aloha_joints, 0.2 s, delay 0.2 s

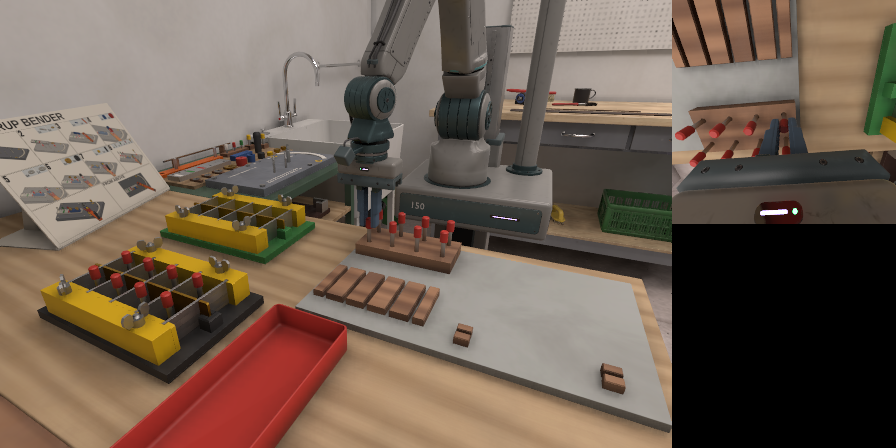R joints 2 18 -15 131 9 31 -23, 413 -95 81, 0 0 -100, -1 -100 0, 12. Torso joints 504. Base. Camera 1043 167 371, -81 -43 -40, -46 89 -3
[0.034, 0.321, -0.257, 2.288, 0.153, 0.549, -0.398, 0.11, 0.504, 0.000, 0.000, 0.000]

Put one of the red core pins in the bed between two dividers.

[0.025, 0.250, -0.282, 2.260, 0.112, 0.646, -0.376, 0.00, 0.504, 0.000, 0.000, 0.000]
